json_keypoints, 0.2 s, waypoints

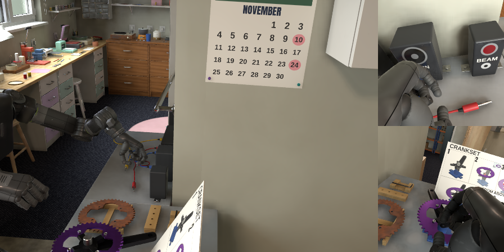R 425 -348 1022, 34 38 -86, 94 -13 31, 7, tips 17 31 106, 18 62 108, 6 44 74, -10 40 66, -22 39 60. L 581 107 903, 10 -41 -91, -96 -29 2, 7, tips 17 -31 106, 18 -62 108, 7 -43 74, -10 -40 66, -21 -39 59. Base. Camera 873 -1157 1578, -6 93 -36, 100 8 4
{"right": {"points": [383.9, -394.3, 1124.9, 411.9, -346.5, 1017.5, 437.1, -350.0, 1025.9], "thumb": [17.5, 31.2, 106.3], "index": [18.2, 62.4, 108.1], "middle": [6.4, 43.7, 74.2], "ring": [-9.6, 40.1, 65.8], "little": [-21.6, 39.1, 59.5]}, "left": {"points": [568.6, 156.0, 1011.6, 568.4, 102.8, 903.2, 594.0, 110.6, 902.7], "thumb": [17.2, -31.0, 106.1], "index": [17.8, -62.4, 107.7], "middle": [6.7, -43.1, 73.7], "ring": [-10.1, -40.2, 66.0], "little": [-21.5, -38.7, 59.2]}, "base": [0.0, 0.0, 0.000]}

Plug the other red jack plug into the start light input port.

{"right": {"points": [383.7, -393.2, 1124.8, 412.1, -345.7, 1017.5, 437.4, -349.5, 1025.9], "thumb": [16.1, 31.4, 106.0], "index": [18.2, 62.2, 108.1], "middle": [6.3, 43.7, 74.4], "ring": [-9.7, 40.1, 65.4], "little": [-21.4, 39.1, 59.6]}, "left": {"points": [572.0, 142.0, 1011.9, 569.6, 90.0, 903.0, 595.0, 95.6, 902.9], "thumb": [17.3, -31.0, 106.1], "index": [17.4, -62.3, 107.6], "middle": [6.7, -43.2, 73.9], "ring": [-10.1, -40.2, 66.1], "little": [-21.2, -38.7, 59.7]}, "base": [0.1, -0.7, 0.000]}
